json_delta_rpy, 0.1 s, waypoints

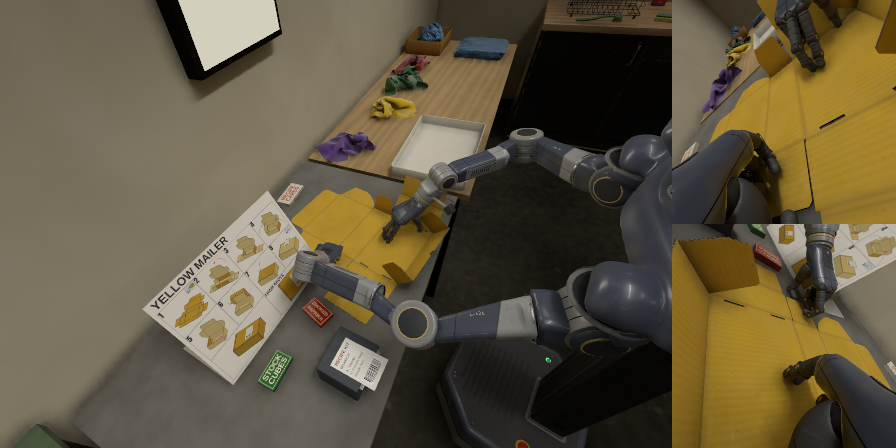R 542 -15 14, 3 3 -100, 59 81 4, 96, tips 15 -16 121, 24 106 124, 6 107 125, -10 40 66, -21 39 60. L 665 215 -1, 10 -11 -99, -24 96 -13, 24, tips 16 -20 106, 16 -74 108, 6 -44 74, -10 -40 66, -22 -39 60. Base. Camera 250 651 834, 46 -52 -72, -80 -59 -8

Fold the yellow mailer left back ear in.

{"right": {"position": {"x": -1.6, "y": -1.2, "z": -16.0}, "rotation": {"roll": -0.1, "pitch": 0.5, "yaw": 0.5}, "grip": 0.96, "thumb": {"thumb_x": 0.3, "thumb_y": 8.1, "thumb_z": 1.7}, "index": {"index_x": 0.1, "index_y": 0.2, "index_z": 0.0}, "middle": {"middle_x": 0.0, "middle_y": -5.0, "middle_z": 2.0}, "ring": {"ring_x": 0.0, "ring_y": -0.1, "ring_z": -0.5}, "little": {"little_x": 0.2, "little_y": 0.0, "little_z": -0.9}}, "left": {"position": {"x": 6.0, "y": -8.0, "z": 20.0}, "rotation": {"roll": -0.5, "pitch": 0.5, "yaw": -0.4}, "grip": 0.24, "thumb": {"thumb_x": 0.3, "thumb_y": -0.5, "thumb_z": 0.0}, "index": {"index_x": -0.4, "index_y": -0.1, "index_z": 0.0}, "middle": {"middle_x": 0.0, "middle_y": 0.0, "middle_z": 0.1}, "ring": {"ring_x": 0.0, "ring_y": 0.0, "ring_z": 0.5}, "little": {"little_x": 1.1, "little_y": 0.1, "little_z": 0.1}}, "base": {"forward": 0.0, "left": -0.1, "turn_left": -0.1}}
